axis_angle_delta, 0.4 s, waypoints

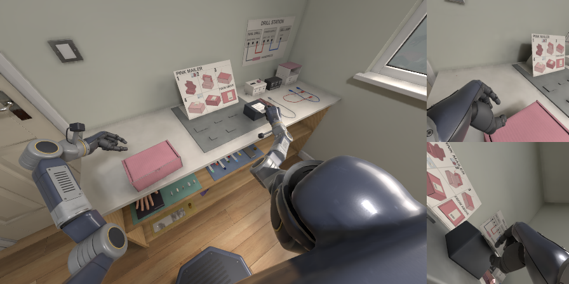R 582 -715 83, 75 -51 -41, 49 1 87, 8, tips 16 31 125, 15 64 126, 6 43 74, -10 40 66, -21 39 60. L 652 72 145, -6 -67 -74, -100 9 0, 13, tips 15 -27 124, 15 -67 125, 7 -43 75, -10 -40 66, -22 -39 60. Base. Head -31 46. Camera 103 -43 592, 59 -36 -72, -51 -86 0

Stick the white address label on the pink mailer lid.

right position: 0.0 -0.1 0.0; gripper: 0.0; thumb: 0.0 0.8 0.0; index: 0.1 -0.9 0.0; middle: 0.0 0.0 0.0; ring: 0.0 0.0 0.0; little: 0.0 0.0 0.0
left position: 0.0 0.0 0.0; gripper: 1.4; thumb: 0.0 0.1 0.0; index: 0.0 0.0 0.0; middle: 0.0 0.0 0.0; ring: 0.0 0.1 0.0; little: 0.0 0.1 -0.1
base: 0.0 0.0 0.0
